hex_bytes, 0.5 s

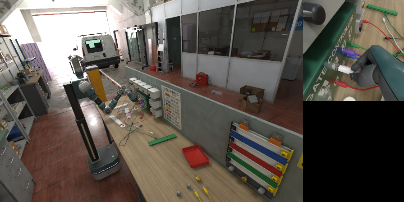R -247 750 1597, 40 84 37, 48 15 -86, 0, tips 9 44 123, 18 50 125, 7 43 64, -9 41 57, -21 40 52. Base. Camera 1763, -5 44 90, 99 11 0

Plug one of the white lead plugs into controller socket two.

8647D780B81C80B7EAFFF80080080080080080080080D7EA7F881F7F1800800800800800800
